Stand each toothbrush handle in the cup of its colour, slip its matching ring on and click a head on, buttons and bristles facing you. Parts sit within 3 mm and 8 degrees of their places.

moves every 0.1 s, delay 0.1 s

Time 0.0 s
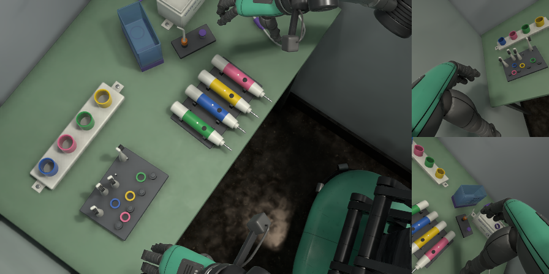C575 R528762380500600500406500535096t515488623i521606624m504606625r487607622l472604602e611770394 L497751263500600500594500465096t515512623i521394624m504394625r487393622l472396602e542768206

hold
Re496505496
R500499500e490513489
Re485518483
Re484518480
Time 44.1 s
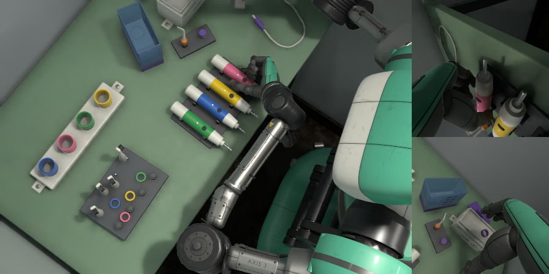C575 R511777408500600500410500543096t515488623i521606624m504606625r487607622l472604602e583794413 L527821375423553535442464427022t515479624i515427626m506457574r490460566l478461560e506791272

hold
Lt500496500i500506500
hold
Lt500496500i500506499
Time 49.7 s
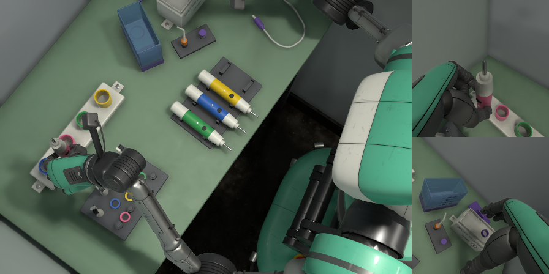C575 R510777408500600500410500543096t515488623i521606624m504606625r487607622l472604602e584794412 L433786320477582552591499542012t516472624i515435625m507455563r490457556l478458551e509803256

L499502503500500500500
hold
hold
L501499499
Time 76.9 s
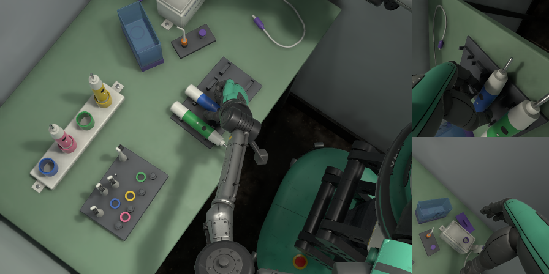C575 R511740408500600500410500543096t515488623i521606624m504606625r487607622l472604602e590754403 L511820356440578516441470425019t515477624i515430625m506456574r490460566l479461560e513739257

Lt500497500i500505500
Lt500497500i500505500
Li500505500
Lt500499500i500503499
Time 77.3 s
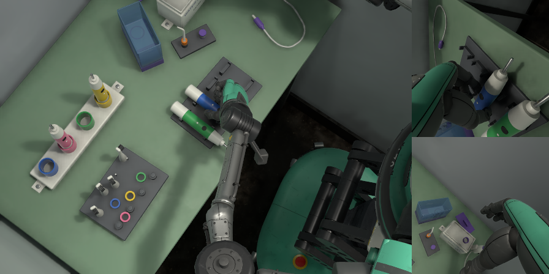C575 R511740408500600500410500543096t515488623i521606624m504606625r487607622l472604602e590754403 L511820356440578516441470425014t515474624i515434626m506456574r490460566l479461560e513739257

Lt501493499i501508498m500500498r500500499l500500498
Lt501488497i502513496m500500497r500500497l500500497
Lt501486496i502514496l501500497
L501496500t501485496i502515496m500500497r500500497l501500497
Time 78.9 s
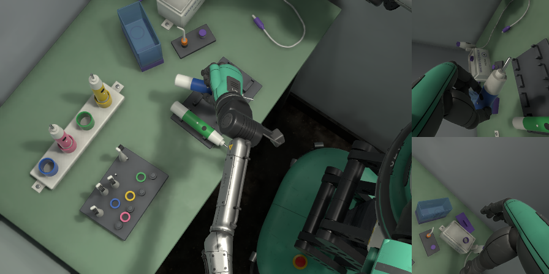C575 R511740408500600500410500543096t515488623i521606624m504606625r487607622l472604602e590754403 L507789357452585523474511404013t515473624i515436626m507455563r490459557l478459551e513736242

L480491487513484491500r500498499l500499500
L479493487513484491500
L479494486512485492500
L479495486512485492500e508513481
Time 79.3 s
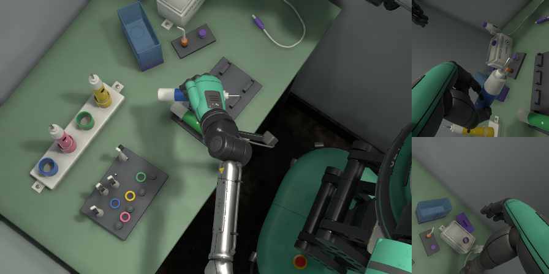C575 R510740408500600500410500543096t515488623i521606624m504606625r487607622l472604602e590754403 L498786351458586528500531405013t515473624i515436626m507455562r490457556l478458551e516743232

L479496486513484491500e509513483
L479497486513484491500
L478497486513484492500
L479498486513484492500
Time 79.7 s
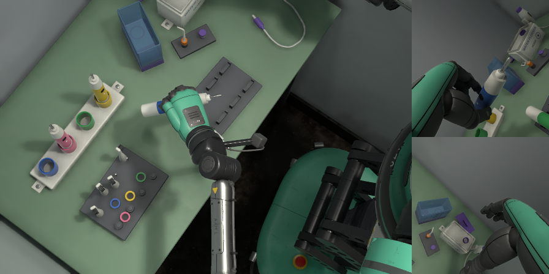C575 R510740408500600500410500543096t515488623i521606624m504606625r487607622l472604602e590753403 L489785345462585535526547415013t515473624i515436626m507455562r490457556l478458551e519748224

L479498486513484491500
L479498486513484491500
L478499486512484491500
L479500486512484491500
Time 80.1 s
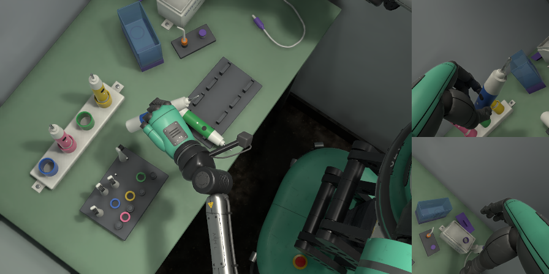C575 R510740408500600500410500543096t515488623i521606624m504606625r487607622l472604602e590754403 L480784339464583543551556435013t515473624i515436626m507455562r490457556l478458551e524756219

L479499486513484492500
L479499486513484492500e507511497
L479500486513484492500
L480500487513485491500
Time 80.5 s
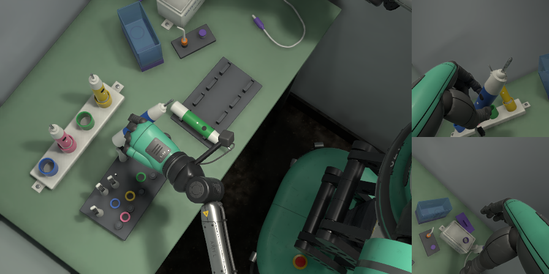C575 R511740408500600500410500543096t515488623i521606624m504606625r487607622l472604602e590754403 L470784333463579550571558460013t515473624i515436626m507455562r490457556l478458551e528761218

L480500487513485491500
L479500486512484491500
L479500486512484491500
L480499486513484492500
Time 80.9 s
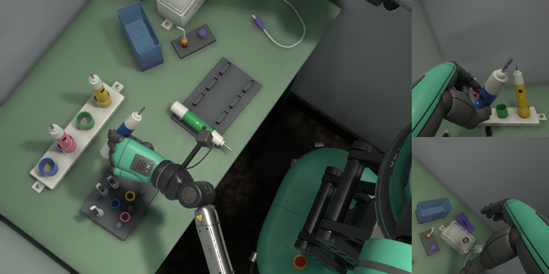C575 R511740408500600500410500543096t515488623i521606624m504606625r487607622l472604602e590754403 L461784328461574556585552489013t515473624i515436626m507455562r490457556l478458551e531766218

L480499486513484492500e502508507
L480500486512484491500e501506508
L479499487512484491500e501507510
L480500487513484491500e501508511
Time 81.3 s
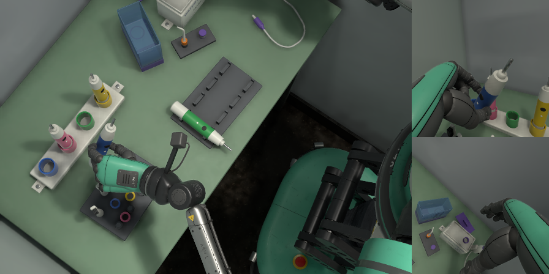C575 R510740408500600500410500543096t515488623i521606624m504606625r487607622l472604602e590753403 L451784321456567560590538523013t515473624i515436626m507455562r490457556l478458551e532771222

L480501487513484491500e500507511
L480500487512484491500
L479499486512484492500
L478499486512485492500
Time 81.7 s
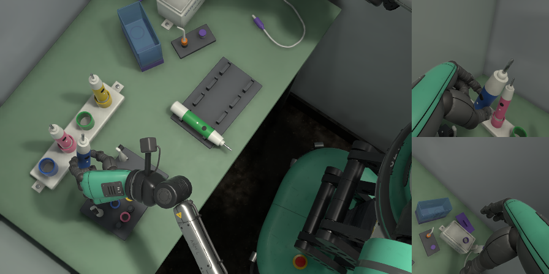C575 R510740408500600500410500543096t515488623i521606624m504606625r487607622l472604602e590754403 L442784316451562561586521547013t514473624i515436626m507455562r490457556l478458551e532773226

L476500484512485491500
L474501485511487493500
L473503487507491495500
L478506492504495497500
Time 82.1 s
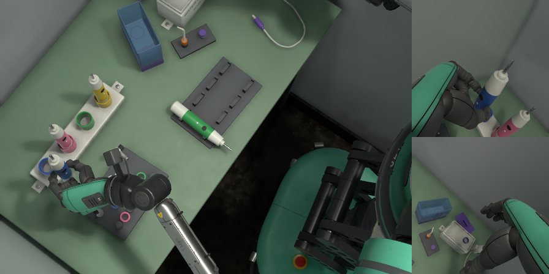C575 R511740408500600500410500543096t515488623i521606624m504606625r487607622l472604602e590754403 L431785310446557561576502565013t514473624i515436626m507455562r490457556l478458551e531774232

L487508500
L494506503
L499502502
L501500500
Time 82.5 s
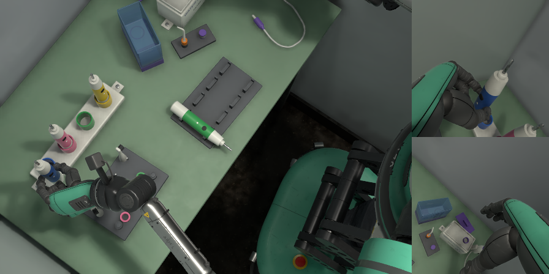C575 R510740408500600500410500543096t515488623i521606624m504606625r487607622l472604602e590754403 L426788309445557561574499567013t514473624i515436626m507455562r490457556l478458551e530774236

hold
hold
hold
L495504506500498500500e496498508
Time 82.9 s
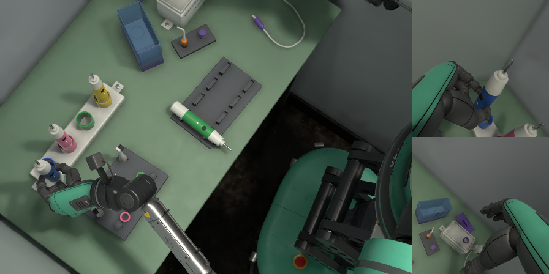C575 R510740408500600500410500543096t515488623i521606624m504606625r487607622l472604602e590754403 L426788309445557561574499567013t514473624i515436626m507455562r490457556l478458551e530774236

L490509512500497500500
L486513516500496501500
L484514518500496501500
L486513516500497500500
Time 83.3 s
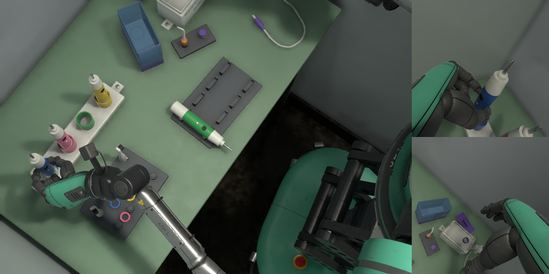C575 R510740408500600500410500543096t515488623i521606624m504606625r487607622l472604602e590754403 L421793314442557559571500571013t514473624i515436626m507455562r490457556l478458551e528774243

L490509512500497500500
L495507506
L499506502
L500506499
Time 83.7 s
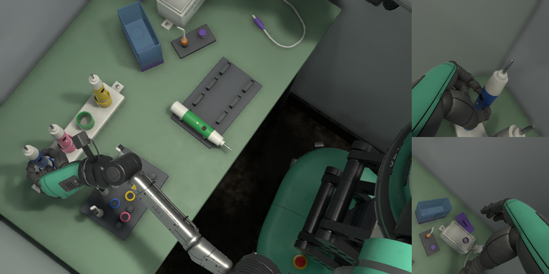C575 R510740408500600500410500543096t515488623i521606624m504606625r487607622l472604602e590754403 L417798318440557557568499573013t514473624i515436626m507455562r490457556l478458551e527772254

L501507499
L501509499
L501510500
L501510500
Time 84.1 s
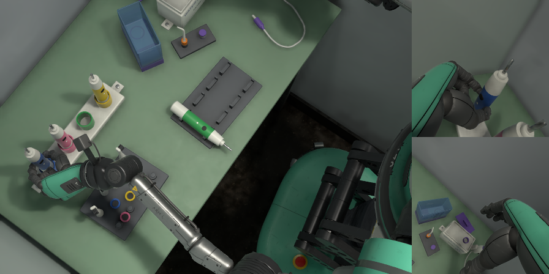C575 R510740408500600500410500543096t515488623i521606624m504606625r487607622l472604602e590754403 L417801318440557557568499573013t514473624i515436626m507455562r490457556l478458551e527773254

L501509500
L501507500
L500504499
L500501499
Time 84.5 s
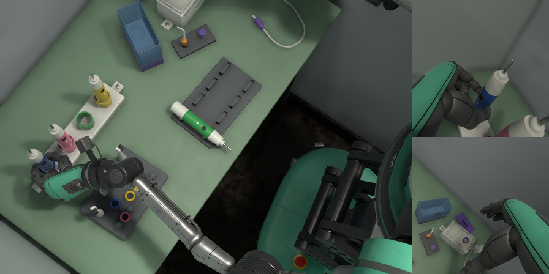C575 R510740408500600500410500543096t515488623i521606624m504606625r487607622l472604602e590754403 L417805318440557557568499573013t514473624i515436626m507455562r490457556l478458551e528774255

hold
hold
Lt502489498i502511497
L500500500t501496499i501504499
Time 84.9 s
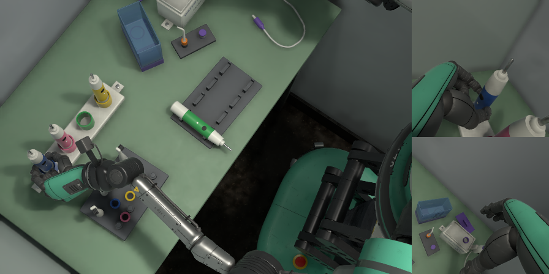C575 R511740408500600500410500543096t515488623i521606624m504606625r487607622l472604602e590754403 L417805318440557557568500573013t515473624i515436626m507455562r490457556l478458551e528774255

Lt500501500i500499500
L501499499t499501500
L505495495t499502500i499498500
L510490491t500502500i500498500
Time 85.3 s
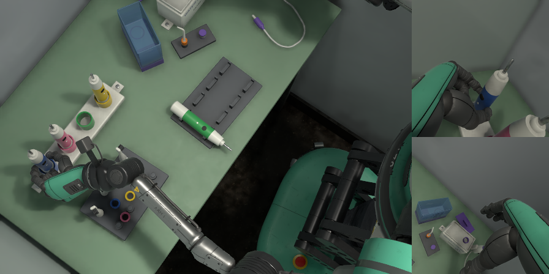C575 R511740408500600500410500543096t515488623i521606624m504606625r487607622l472604602e590754403 L417805318440557557568499573016t515475624i515434626m507455562r490457556l478458551e528774255

L517483489499502502500t500505500i500493500m500500502r500501501l500501501e504505472
L524478490496505503500r500501502l500500503e505504466
L527475496490509505500t500502500m500502507r500502506l500501504e504501469
L527475504484512506500i500499499m500502508r500501504l501502506e501496475
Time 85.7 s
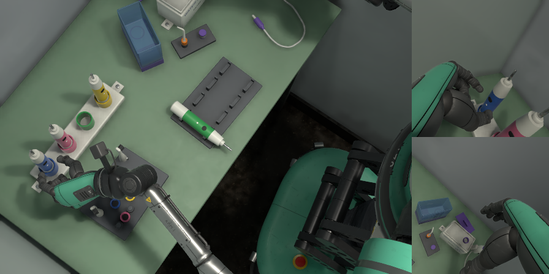C575 R511740408500600500410500543096t515488623i521606624m504606625r487607622l472604602e590754403 L425797314441558557572505569023t514480624i515428626m507455564r490458557l478458553e530776244

L524476508481513505500m500501508r500503504
L520478509479513504500r500502504l500501502
L518479508478514503500m499500503l500500502
L518479508477514501500
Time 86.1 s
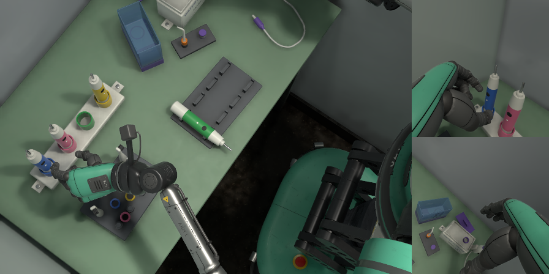C575 R511740408500600500410500543096t515488623i521606624m504606625r487607622l472604602e590754403 L436788317447569549582528550022t514479624i515428625m507457573r490461563l478461557e529773236

L519480509477513500500r500499501
L519480509477513499500r500499501
L519482509478514498500r500499501e488481498
L518483509478515497500l501501501
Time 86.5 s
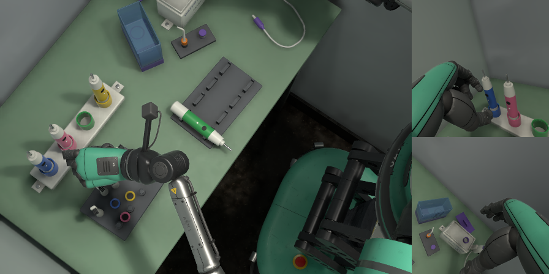C575 R511740408500600500410500543096t515488623i521606624m504606625r487607622l472604602e590754403 L444780320455584532589540520022t514479624i515428625m506457574r490460565l478460559e525767234

L518484509479515496500r500500501
L519484509480516495500
L520486509481517495500
L519488509482517495500
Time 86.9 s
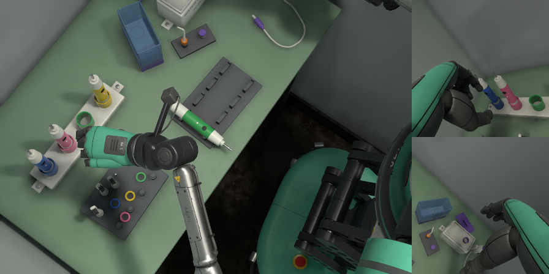C575 R511740408500600500410500543096t515488623i521606624m504606625r487607622l472604602e590754403 L453773323466593514592536487022t514479624i515428625m506457574r490460566l479461560e520759235

L519490509483517495500
L519491509485518495500
L520493510487519495500
L520495510488520495500
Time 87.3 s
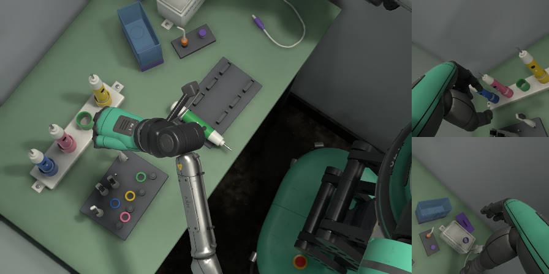C575 R511740408500600500410500543096t515488623i521606624m504606625r487607622l472604602e590754403 L461770326474597498587522456022t514479624i515428625m506457574r490460566l479461560e517754237

L520498509489520496500
L520499509491521497500
L521501510493521498500e498494498
L521503510494522499500
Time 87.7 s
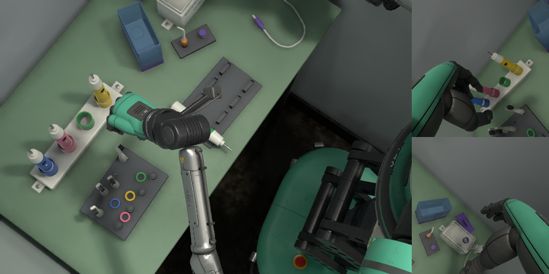C575 R511740408500600500410500543096t515488623i521606624m504606625r487607622l472604602e590754403 L470769330477597490570509429022t514479624i515428625m506457574r490460566l479461560e516751239

L521506509495523500500
L521508509496523501500
L522510510497523502500
L522512510498524503500
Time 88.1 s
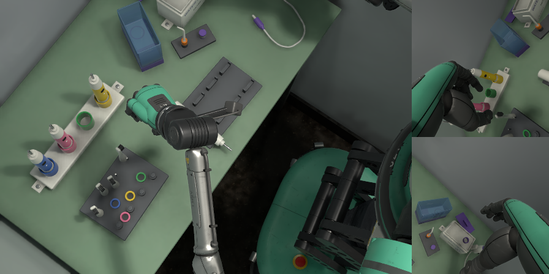C575 R511740408500600500410500543096t515488623i521606624m504606625r487607622l472604602e590754403 L480773335472596492538503407022t514479624i515428625m506457574r490460566l479461560e516751237

L522514510498525505500
L522516509498525506500
L523518509499525507500
L522519510499524508500
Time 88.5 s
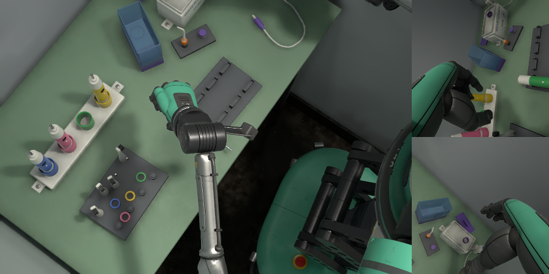C575 R511740408500600500410500543096t515488623i521606624m504606625r487607622l472604602e590754403 L489778339464593500505502400022t514479624i515428625m506457574r490460566l479461560e517753236

L522521510499524510500
L521522509499524511500
L520526508498523511500
L518528507497523512500
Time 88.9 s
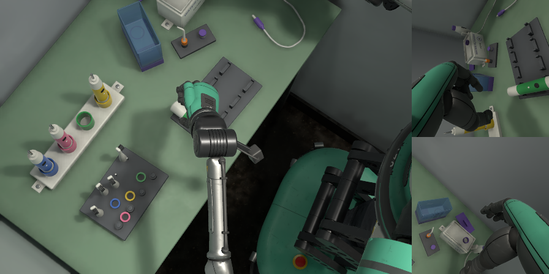C575 R511740408500600500410500543096t515488623i521606624m504606625r487607622l472604602e590754403 L498789345451586515466497406022t514479624i515428625m506457574r490460566l479461560e519757234

L516531506496522513500
L513534505496520513500
L509536502496516511500
L505535499497512508500
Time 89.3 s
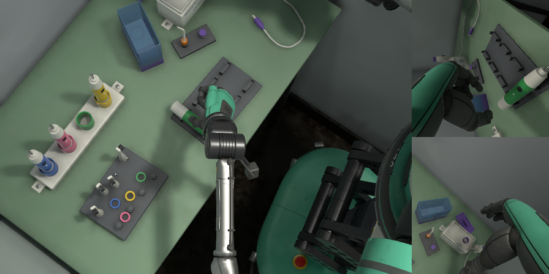C575 R511740408500600500410500543096t515488623i521606624m504606625r487607622l472604602e590754403 L503802347442578525444484419022t514479624i515428625m506457574r490460566l479461560e520759234

L501528497499506504500
L499518497e502502498
L499509498
hold
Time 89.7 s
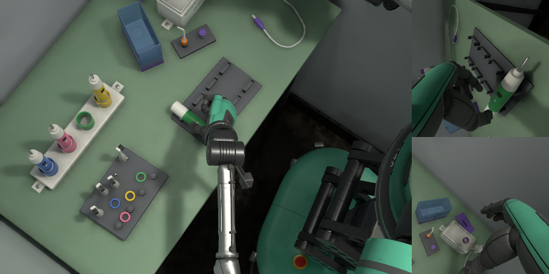C575 R511740408500600500410500543096t515488623i521606624m504606625r487607622l472604602e590754403 L503812346440575528438479424022t514479624i515428625m506457574r490460566l479461560e522762234

hold
hold
L499504500
L499509499499500501500
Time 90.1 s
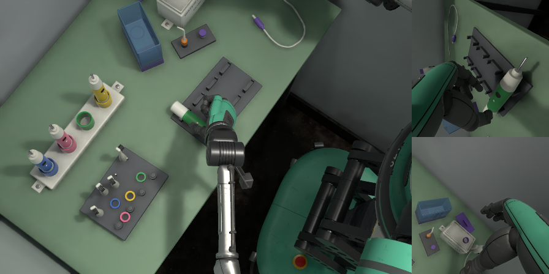C575 R511740408500600500410500543096t515488623i521606624m504606625r487607622l472604602e590754403 L503813346440575528439480424022t514479624i515428625m506457574r490460566l479461560e522762234

L498513498
L498515497
L498514497
L499510498
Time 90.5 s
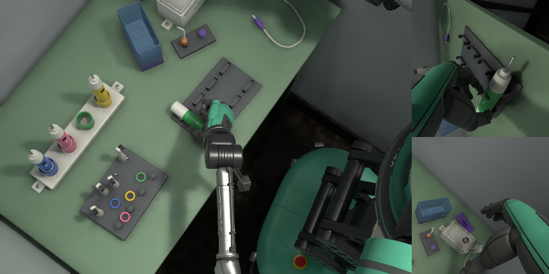C575 R511740408500600500410500543096t515488623i521606624m504606625r487607622l472604602e590754403 L503819345440575527439478424022t514479624i515428625m506457574r490460566l479461560e523764234

L499505499
hold
hold
Lt501497500i500502500
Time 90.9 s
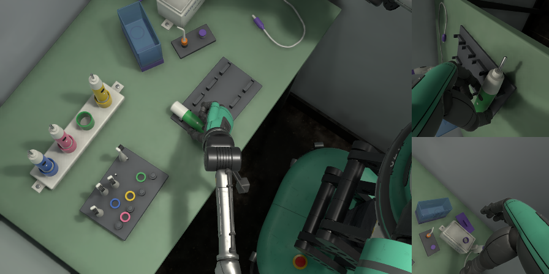C575 R511740408500600500410500543096t515488623i521606624m504606625r487607622l472604602e590754403 L502821345440575527439478424022t514479624i515428625m506457574r490460566l479461560e523764234

Lt501495500i500504500
hold
Lt500496500i500504500
Lt500496500i500504500
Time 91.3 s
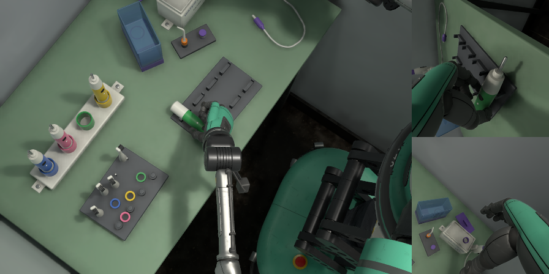C575 R511740408500600500410500543096t515488623i521606624m504606625r487607622l472604602e590754403 L502821345440575527439478424016t515475624i515431625m506457574r490460566l479461560e523764234

Li500504500
Lt500499500i500504500
Lt500497499i500503499
Lt501492498i501508498m500499498r500499498l500499498
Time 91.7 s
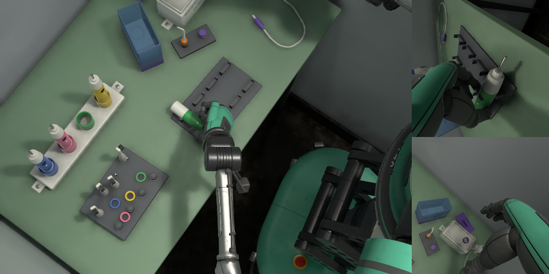C575 R511740408500600500410500543096t515488623i521606624m504606625r487607622l472604602e590754403 L502821345440575527439478424013t515473625i515433626m506457574r490460566l479461560e523764234

Lt501486496i502512496m501500497r500500497l501500497
Lt501486496i502513496l501500497
Lm500500497r500500497l501500497
Lm500500497r500500497
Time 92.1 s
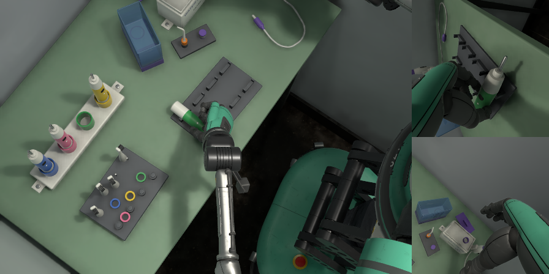C575 R511740408500600500410500543096t515488623i521606624m504606625r487607622l472604602e590754403 L502821345440575527439478424011t516472624i516434625m507457571r490460563l479461557e523764234

Lm500500497r500500497l500500498
Lm500500497r500500497l500500498
L501498500
L502492501m500500497r500499497l500499498
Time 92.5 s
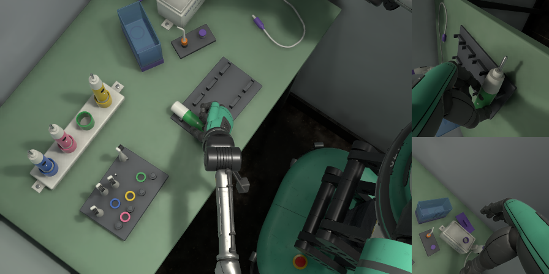C575 R511740408500600500410500543096t515488623i521606624m504606625r487607622l472604602e590754403 L502821345440575527439478424011t516471624i516434625m506457567r491460559l479461554e523764234

L501484502500499499500
L499474502502497498500m500500497l500499498
L497468502505494496500
L495471500508490494500m500499498r499499499l500499499
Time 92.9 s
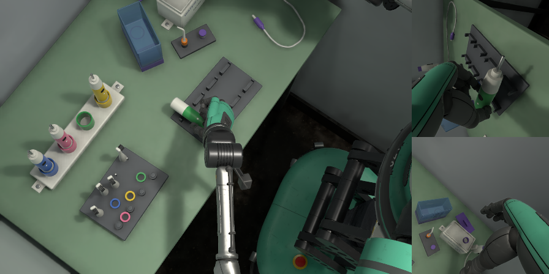C575 R511740408500600500410500543096t515488623i521606624m504606625r487607622l472604602e590754403 L502811346441576527442483421011t516471624i516434625m507457564r491459557l479460552e522762233

L494477499510487492500
L494482499510486491500
L495484499510486491500m500499500r500499499l500499499
L494485499511486491500
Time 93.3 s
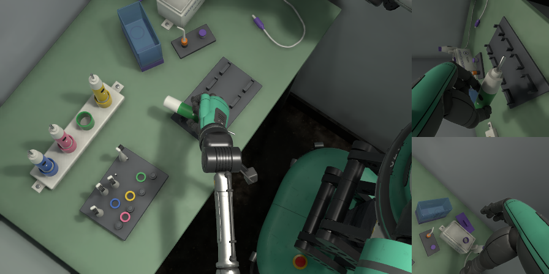C575 R511740408500600500410500543096t515488623i521606624m504606625r487607622l472604602e590754403 L500803346445579527456500410012t516471624i516434625m507456563r490459557l478459552e523763230

L494485498511487492500
L494486498510487492500
L494486499510486491500
L493486499511486491500
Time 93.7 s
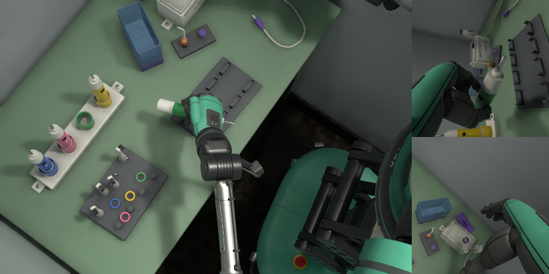C575 R511740408500600500410500543096t515488623i521606624m504606625r487607622l472604602e590754403 L497797345450581529476519405012t516472624i516434625m506455563r490458556l478458551e526765226

L493487498511486492500
L492488497510486492500
L491488498510486492500
L490489498510487492500
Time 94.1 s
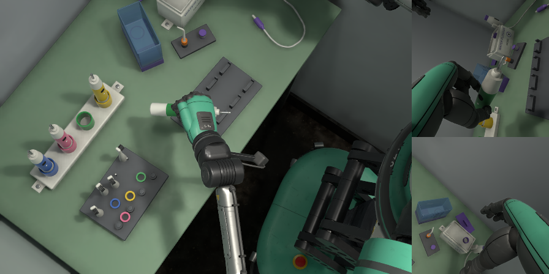C575 R511740408500600500410500543096t515488623i521606624m504606625r487607622l472604602e590754403 L494792344454583532499536407012t516472624i516434625m506455563r490458556l478458551e530770225

L489490497510487492500
L489490497511486491500
L489491497511486491500
L488493496510486492500
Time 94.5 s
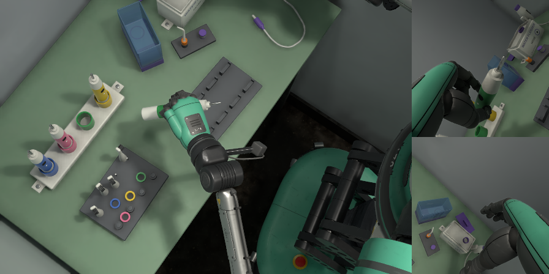C575 R511740408500600500410500543096t515488623i521606624m504606625r487607622l472604602e590754403 L489787343459583537526550417012t516472624i516434625m506455563r490458556l478458551e536777226

L487494496510486492500
L486494497510486492500
L486495497510486492500
L487496496510486492500e512513511
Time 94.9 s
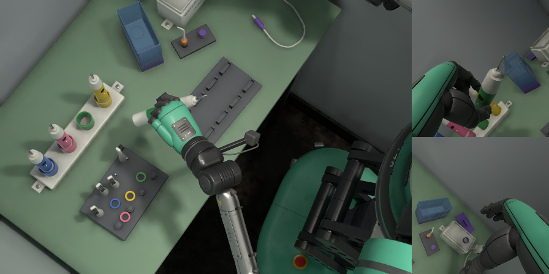C575 R511740408500600500410500543096t515488623i521606624m504606625r487607622l472604602e590754403 L484785342461582541546556431012t516472624i516434625m506455563r490458556l478458551e540782228

L487497496510486491500
L486498496510486491500
L486499496510486492500
L486499497510486492500
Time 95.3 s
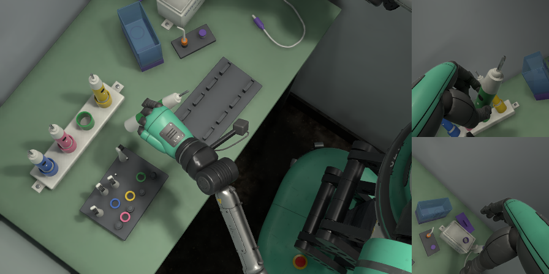C575 R511740408500600500410500543096t515488623i521606624m504606625r487607622l472604602e590754403 L478785341463581546566557451012t516472624i516434625m506455563r490458556l478458551e546788234

L486499497511486492500
L487500496510486492500
L487499496510486492500
L486499496510486491500
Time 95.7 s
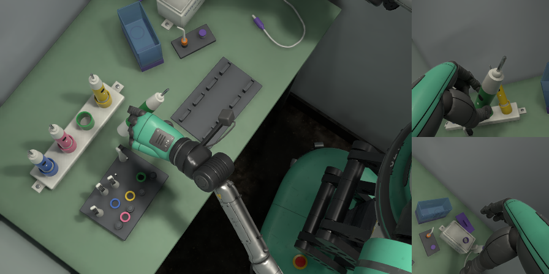C575 R511740408500600500410500543096t515488623i521606624m504606625r487607622l472604602e590754403 L472784339463578551581554476012t516472624i516434625m506455563r490458556l478458551e552793242

L486500497510486491500e504502516
L487500497510486492500e499499511
L487499496510487492500e496498509
L486499496510487491500e492496506
